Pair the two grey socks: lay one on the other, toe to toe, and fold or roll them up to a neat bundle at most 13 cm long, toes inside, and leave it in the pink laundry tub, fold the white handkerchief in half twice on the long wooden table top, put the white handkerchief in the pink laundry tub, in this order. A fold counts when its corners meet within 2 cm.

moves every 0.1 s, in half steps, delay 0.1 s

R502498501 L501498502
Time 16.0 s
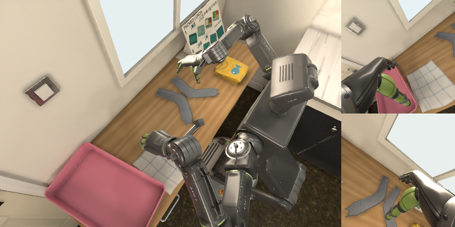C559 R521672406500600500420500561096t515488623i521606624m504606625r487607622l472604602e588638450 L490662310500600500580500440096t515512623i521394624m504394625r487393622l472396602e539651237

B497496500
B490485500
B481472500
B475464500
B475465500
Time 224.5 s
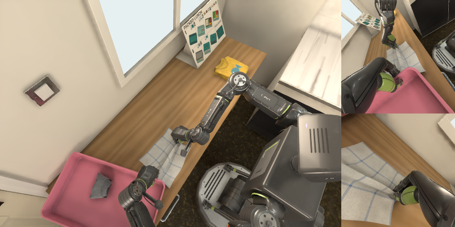C559 R509738346500600500420500560000t515540624i522550626m502549625r487547621l472549609e576666388 L479724293501600501458501409000t515460624i521447624m505448625r487450622l473449609e505672210

R493500488m502489494 L499498496499502502500
R494498486 L501498498500504500500
R498498491 L501498498500506500500t501473487m503514491
L502500501499510502500
Rm497489494 L501500502499512502500m503512492r502504498
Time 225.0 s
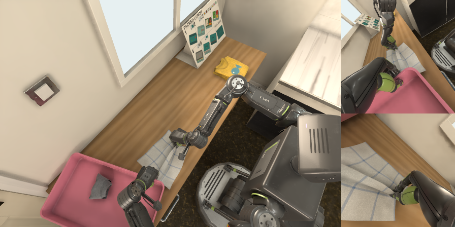C559 R506738343500600500420500560000t516540625i522550626m508549626r487547621l472549609e574666384 L478724292501600500456501410000t515461624i521448624m503450624r487451621l473449609e505672210

L501500502500514500500m501511494
L502500501502516501500
L500500500502516501500t500472486m503511493r500501500
L499500502500516500500
L501500502500514500500
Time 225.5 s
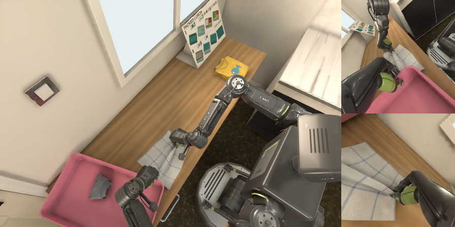C559 R507738343500600500420500560000t515540625i522550626m507549626r487547621l472549609e574666384 L478725292500600501444501417000t516461624i521448624m502452624r488454620l473449609e503672213

L502500501500512500500r500501500
L502498501500512500500
L502498501499510502500
L502500501
L502506501500502500500e499496504
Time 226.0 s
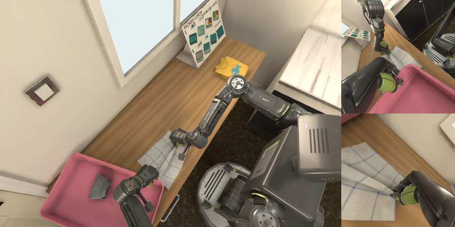C559 R507738343500600500420500560000t515540625i522550626m507549626r487547621l472549609e574666384 L478726293500600500435500424000t517461624i521447624m503453623r488455620l473449609e502673216

L502512501t497471486m502508495r500501500
hold
L502500499m501506497
Lm498501499r500498500
hold
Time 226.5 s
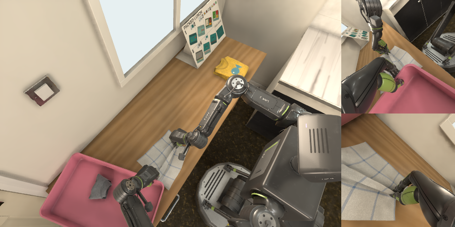C559 R507738343500600500420500560000t515540625i522550626m507549626r487547621l472549609e574667384 L478728293500600500435500424000t518461624i521447624m507453623r488456620l473449609e501672217

Lm500505497r500499500
hold
hold
R502498501500490500500e503492503 L502492501
R502498501500478500500 L502486501
R502496501500466500500 L502482501
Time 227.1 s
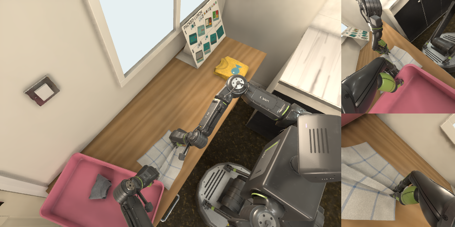C559 R506738343500600500418500558000t515540625i522550626m507549626r487547621l472549609e574666385 L477728292500600500435500424000t517461624i521447624m505452623r488454620l473449609e502672217

R501496498500456500500 L502482501t496472486m500504498r500501500
R501494498499450502500 L504486501
R501496498499448502500e524494526
R501496498500450500500
R501494498500454500500 L502496499500502500500
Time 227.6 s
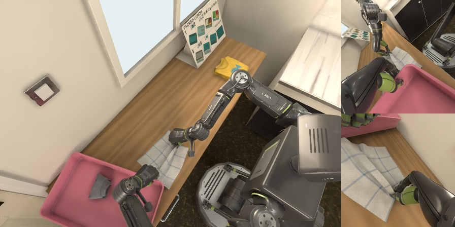C559 R506738342500600500402500521000t515540625i522550626m507549626r487547621l472549609e579665391 L478725293500600500435500424000t517461624i521447624m505452623r488455620l473449609e502672217

R501496498500460500500
R502498499500466500500
R502498501498472499500
R502498501498480499500
R502498501499490502500
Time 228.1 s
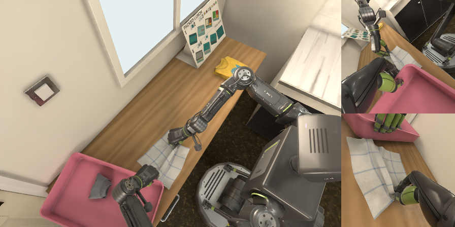C559 R506737341501600500401501486000t515540625i522550626m507549626r487547621l472549609e583665395 L478725293501600500435501424000t517461624i521447624m505452623r488455620l473449609e502672217

hold
R504498501500498500500 Lt495472486m500503499
hold
hold
hold
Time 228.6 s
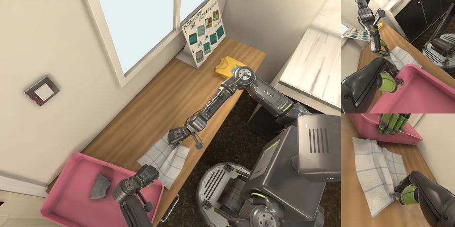C559 R506737341500600500402500481000t515540625i522550626m507549626r487547621l472549609e583665396 L478725293501600500435501424000t517461624i521447624m505452624r488455620l473449609e502672217

hold
hold
hold
hold
hold
hold
hold
hold
hold
hold
hold
hold
Lt495472486m500502499
hold
hold
L502496501
hold
hold
hold
hold
hold
hold
hold
hold
Lt494472486m499501500
hold
hold
Lm500503499
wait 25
Rt503527487i498487494m497495496r500505501l499505501
Rt501505497i499504500m498506499r500511501l499512501
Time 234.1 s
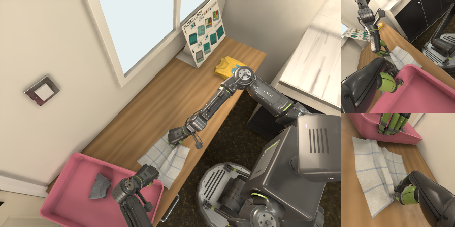C559 R506737341500600500402500481000t515540625i522550626m507549626r487547621l472549609e583665396 L477725293501600500435501424000t516461624i521446624m504452625r488455620l473449609e502672217

Rt500490500i499513500m498512500r500515501l500518500
Rt500486500i498515500m499513499r500510499l501514500
Rt500485501i498513499m499513500r500508499l501507499 Lt494471485i498523487m501502499
Rt500494500i499505499m500506500r500505500l501503500
hold
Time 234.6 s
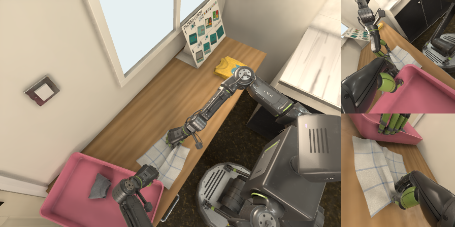C559 R506737342500600500402500481021t515529624i521566626m504564625r487562621l472567610e583665396 L477725293501600500435500424000t516461624i521446624m504452625r488455620l473449609e502672217

Ri500499500 Lm500501499
Rr500501500
R502496501
R502494501
R502488501
R502474499
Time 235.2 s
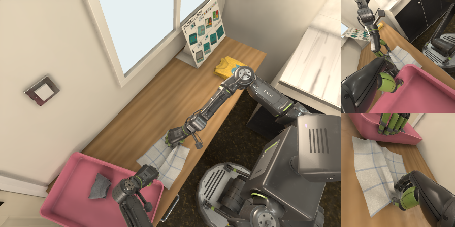C559 R506737342500600500402500481024t515527624i521566625m504566625r487566622l472569610e584665396 L477725293501600500435500424000t516461624i521446624m504451624r488455620l473449609e502672217

R503460497e503472497
R505450485499500504500e502468494
R503448468497500510500e498474491
R503464449498500514500 L502494501
R503486434497498518500 L502490501
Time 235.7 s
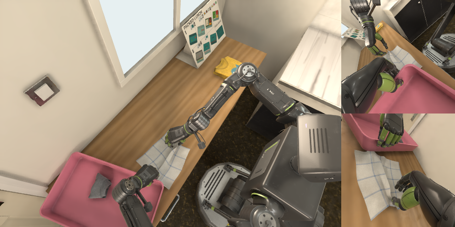C559 R505725337495600499402495481024t515527624i521566625m504566625r487566622l472569610e584659395 L477725293501600500435500424000t516461624i521446624m504451624r488455620l473449609e502672217

R503498428496498520500 L502484501
R505502428496498520500 L504482501
R505500428496498522500 L504480499
R505502428494498521500 L504478499
R505502428494498519500e468534466 L502478501
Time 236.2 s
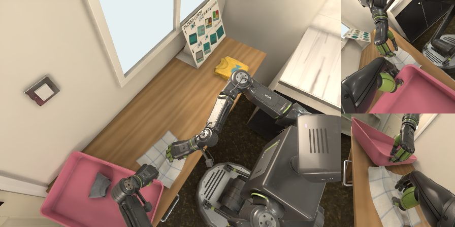C559 R505725317477597495405477480024t515527624i521566625m504566625r487566622l472568610e578664390 L477722292501600500435501424000t516461624i521446624m504451624r488455620l473449609e502671216

R502502430496498520500 L502480501
R502502436497498518500 L502484501
R504500445495500515500e477548470 L504488501499502502500
R504500457496500513500e486556477 L504492501e499494502
R503498470497500510500e491556481
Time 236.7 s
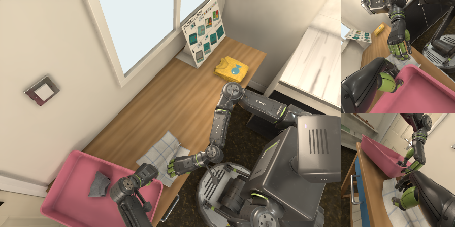C559 R505726299462592491410461480024t515527624i521566625m504566625r487566622l472568610e571675381 L477718292500600500435500424000t516461624i521446624m504451624r488455620l473449609e502670217

R503498484e495532488
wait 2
Lm500501500
Rt500504500i500496500m500496500r500495500l500494500
hold
Ri500496500m500496500r500495500l500494500
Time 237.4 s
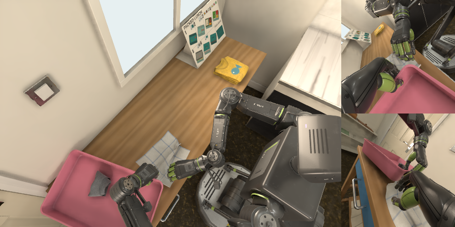C559 R505726296459591490411458480022t515528624i521565625m504565625r487565622l472567610e570682379 L477718292500600500435500424000t516461624i521446624m504451625r488455620l473449609e502670217

Rt500503500i500496500m500496500r500494500l500494500
Rt500503500i500496500m500496500r500495500l500494500
Ri500496500m500495500r500494500l500494499
Rt500503500i500496500m500495500r500494500l500494499
Rt499503500i500496500m500495500r500494500
